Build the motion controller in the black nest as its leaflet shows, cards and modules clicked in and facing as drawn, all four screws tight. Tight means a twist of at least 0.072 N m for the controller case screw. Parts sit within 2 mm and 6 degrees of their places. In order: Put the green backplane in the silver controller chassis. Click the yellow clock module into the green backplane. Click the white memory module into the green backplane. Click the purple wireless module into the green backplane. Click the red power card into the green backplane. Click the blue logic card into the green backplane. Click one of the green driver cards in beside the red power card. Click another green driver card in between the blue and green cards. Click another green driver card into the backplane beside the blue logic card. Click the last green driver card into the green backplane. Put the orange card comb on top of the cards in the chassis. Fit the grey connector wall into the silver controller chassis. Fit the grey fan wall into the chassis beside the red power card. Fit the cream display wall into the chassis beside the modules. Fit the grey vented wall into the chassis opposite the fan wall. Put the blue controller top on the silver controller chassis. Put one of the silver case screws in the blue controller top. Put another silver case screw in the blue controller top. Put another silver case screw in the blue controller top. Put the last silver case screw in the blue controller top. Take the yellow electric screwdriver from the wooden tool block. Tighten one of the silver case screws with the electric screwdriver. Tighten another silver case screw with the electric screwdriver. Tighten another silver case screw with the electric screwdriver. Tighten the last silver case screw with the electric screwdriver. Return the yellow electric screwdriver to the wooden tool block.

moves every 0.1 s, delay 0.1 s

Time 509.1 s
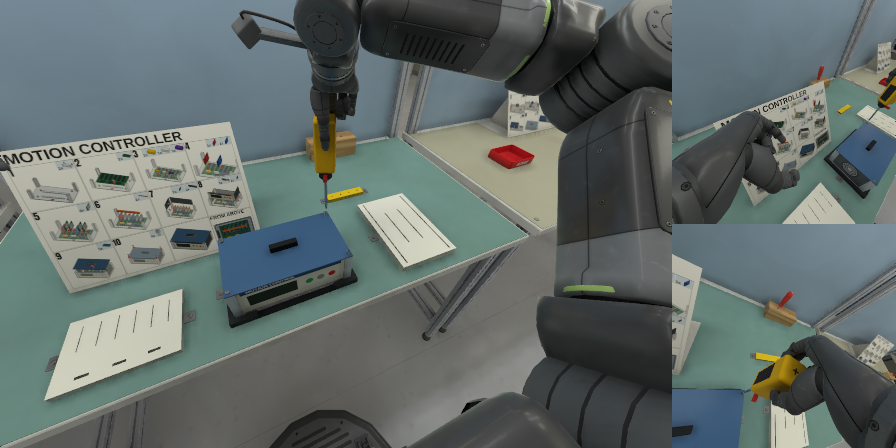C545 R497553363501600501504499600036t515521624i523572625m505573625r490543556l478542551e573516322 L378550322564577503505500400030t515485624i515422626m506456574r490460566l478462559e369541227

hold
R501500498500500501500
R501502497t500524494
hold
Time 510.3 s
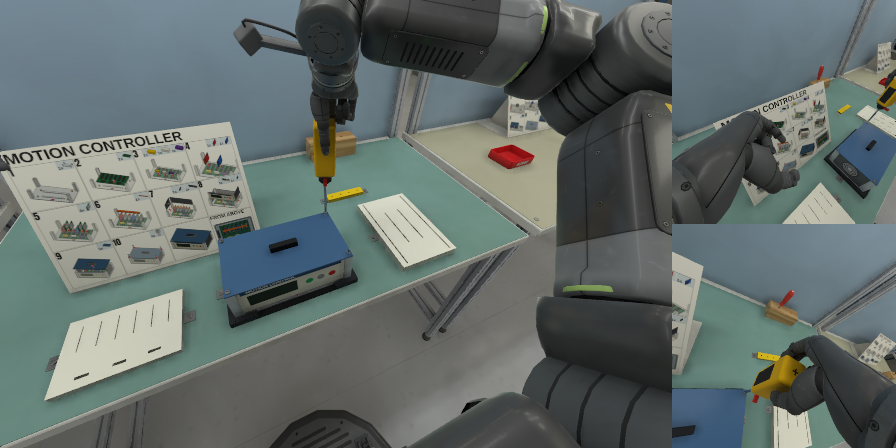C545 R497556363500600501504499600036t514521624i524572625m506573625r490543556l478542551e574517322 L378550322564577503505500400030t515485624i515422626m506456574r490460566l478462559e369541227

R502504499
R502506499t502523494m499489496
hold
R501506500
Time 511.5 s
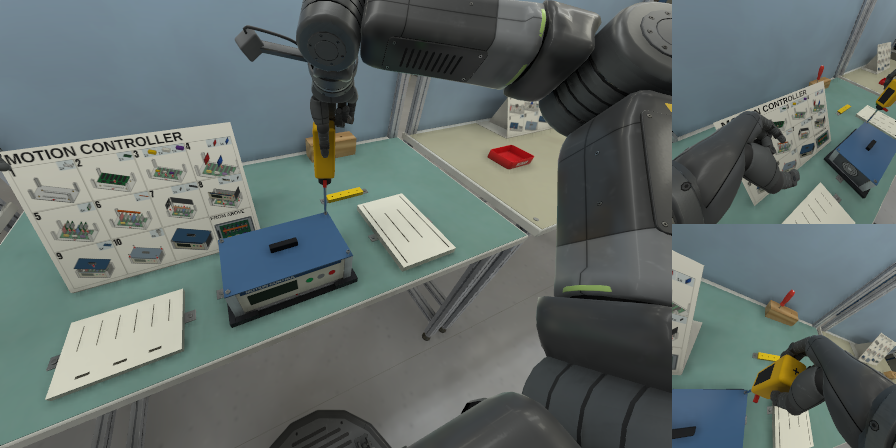C545 R497556363499600502504499600036t514521624i524572625m506573625r490543556l478542551e574517323 L378550323564577503505500400030t515485624i515422626m506456574r490460566l478462559e369541228

Rt504527492i498488497m499486496
hold
hold
hold
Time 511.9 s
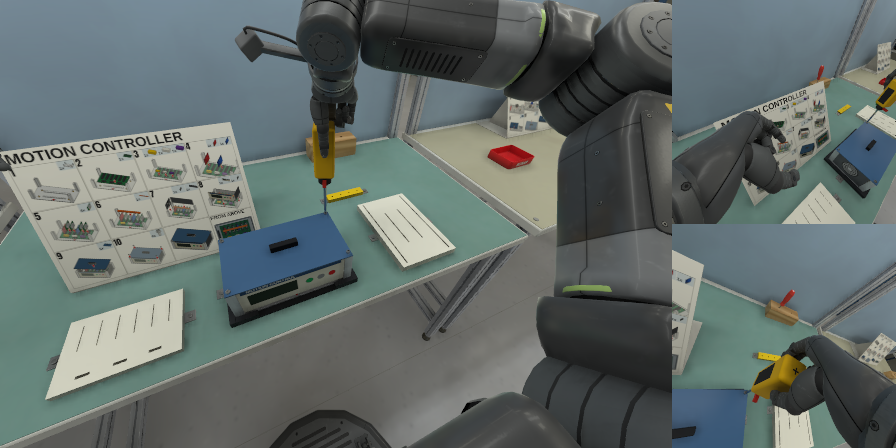C545 R497557363499600501504499600036t515521624i523572625m505573625r490543556l478542551e574517322 L378550322564577503505500400030t515485624i515422626m506456574r490460566l478462559e369541228

Rt502528492i499486497
hold
hold
hold
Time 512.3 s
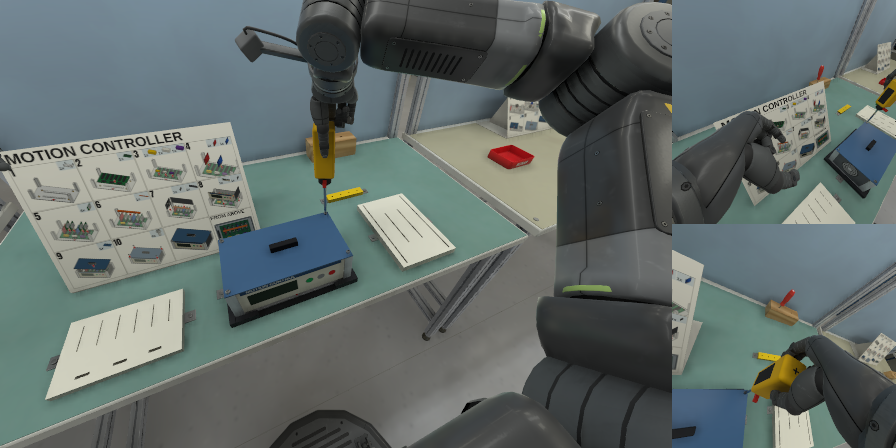C545 R497557363500600501504499600036t515521624i523572625m505573625r490543556l478542551e574517322 L378550322564577503505500400030t515485624i515422626m506456574r490460566l478462559e369541228

hold
hold
hold
Rt503527493i499487497
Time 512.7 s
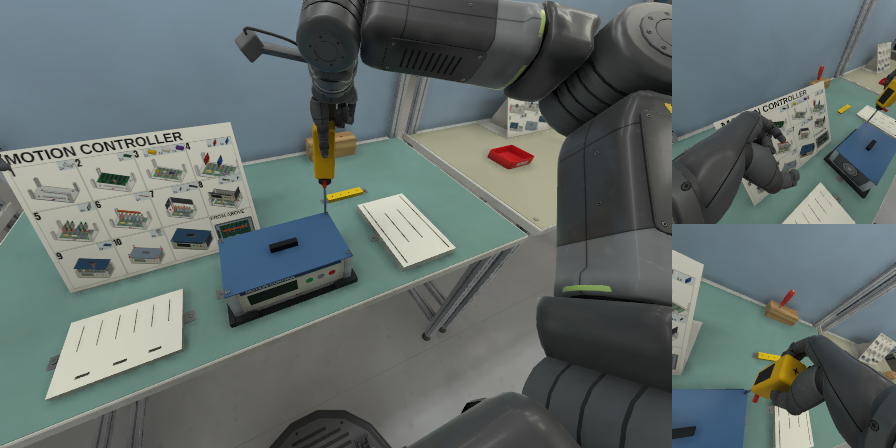C545 R497557363500600501504499600036t515521624i523572625m505573625r490543556l478542551e574517322 L378550322564577503505500400030t515485624i515422626m506456574r490460566l478462559e369541228

hold
hold
hold
R502504499
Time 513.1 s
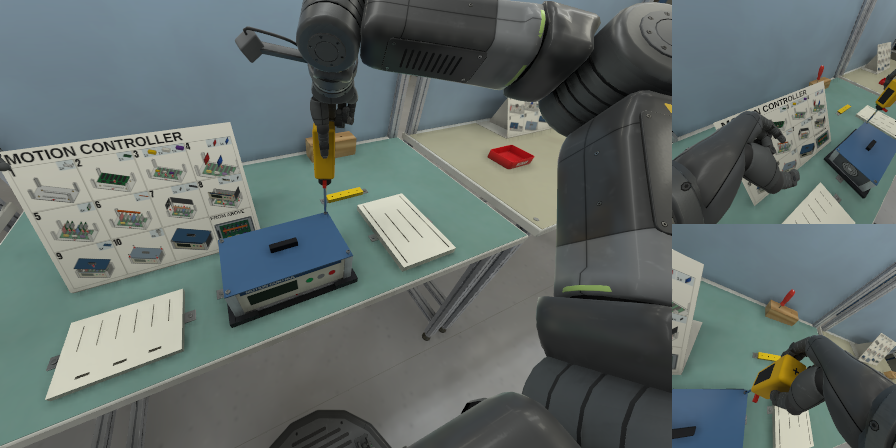C545 R497557363500600501504499600036t515521624i523572625m505573625r490543556l478542551e574517322 L378550322564577503505500400030t515485624i515422626m506456574r490460566l478462559e369541228

hold
hold
R502505500
hold
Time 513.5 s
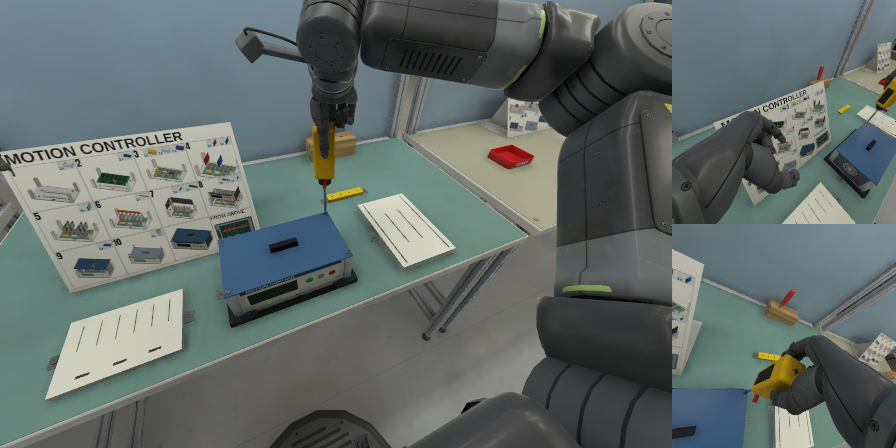C545 R497557363500600501504499600036t515521624i523572625m505573625r490543556l478542551e574517323 L378550322564577503505500400030t515485624i515422626m506456574r490460566l478462559e369541228

hold
hold
hold
R502505499
